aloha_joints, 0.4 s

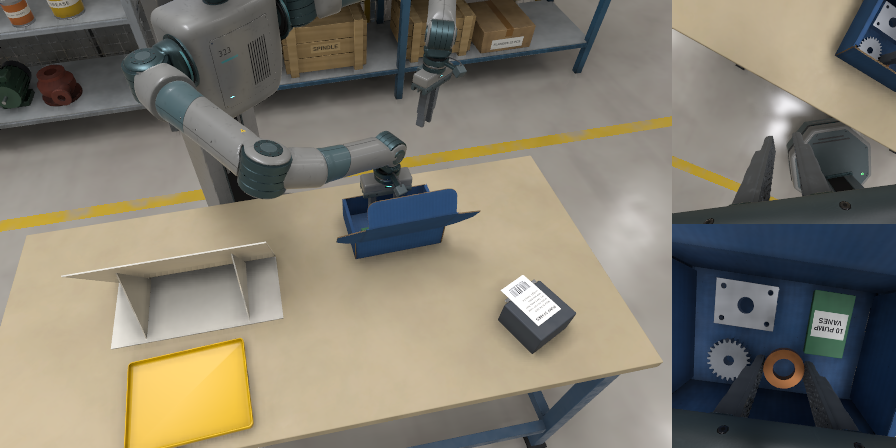R joints 89 5 -109 88 -90 70 -63, 574 67 17, 0 0 -100, -57 -82 0, 53. L joints 101 68 -104 123 95 -79 56, 486 345 150, 1 -11 -99, 3 -99 11, 25. Torso joints 696. Base. Camera 1110 -624 1068, -46 43 -78, 72 70 -4
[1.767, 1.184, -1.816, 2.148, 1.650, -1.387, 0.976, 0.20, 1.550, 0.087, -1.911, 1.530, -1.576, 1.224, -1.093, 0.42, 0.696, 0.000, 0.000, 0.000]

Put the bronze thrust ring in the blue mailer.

[1.767, 1.184, -1.816, 2.148, 1.650, -1.387, 0.976, 0.20, 1.550, 0.086, -1.911, 1.528, -1.575, 1.226, -1.094, 0.53, 0.696, 0.000, 0.000, 0.000]
